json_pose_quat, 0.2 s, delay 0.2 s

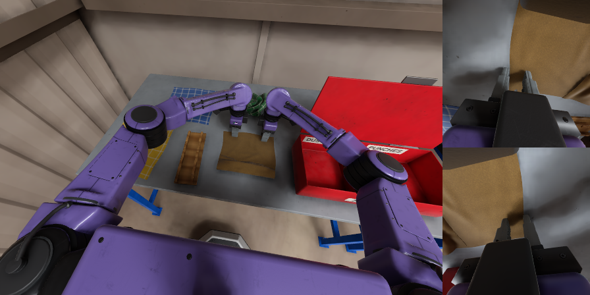R 598 -119 21, -1 0 -100, 100 -4 -1, 28. L 605 17 22, 0 0 -100, -100 4 0, 29. Base. Head 9 56. Camera 121 11 597, 55 8 -83, 15 -99 0
{"right": {"position": [0.598, -0.119, 0.021], "rotation": [0.002, -0.720, -0.694, 0.002], "gripper": 0.028}, "left": {"position": [0.605, 0.017, 0.022], "rotation": [0.001, 0.692, -0.722, 0.000], "gripper": 0.029}, "base": [0.000, 0.000, 0.000], "head": [0.151, 0.978]}

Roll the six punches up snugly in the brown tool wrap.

{"right": {"position": [0.597, -0.119, 0.011], "rotation": [0.000, -0.720, -0.694, -0.001]}, "left": {"position": [0.605, 0.017, 0.012], "rotation": [-0.001, 0.692, -0.721, 0.001]}, "base": [0.000, 0.000, -0.001], "head": [0.151, 0.976]}
